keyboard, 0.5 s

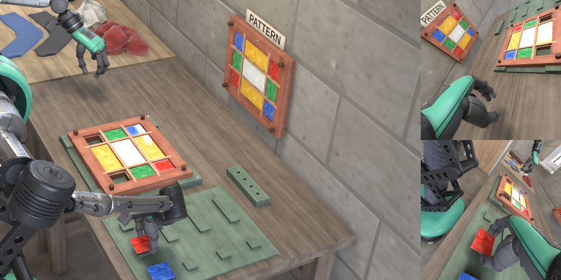R -71 1126 1204, 0 100 1, -41 -1 91, 45, tips 15 17 124, 23 77 125, 6 78 125, -10 40 61, -21 40 55. L -295 1043 1855, 0 100 0, -96 0 29, 26, tips 15 -26 125, 24 -67 126, 7 -67 125, -10 -40 66, -22 -39 59. Base. Camera 1159, 4 57 82, 100 -7 0

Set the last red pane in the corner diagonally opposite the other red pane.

R> a37 r36 w85 i2 q1 l5 x13 thumb 0 -8 1 index 0 4 1 middle 0 4 1 ring 0 2 -2 little -1 0 0
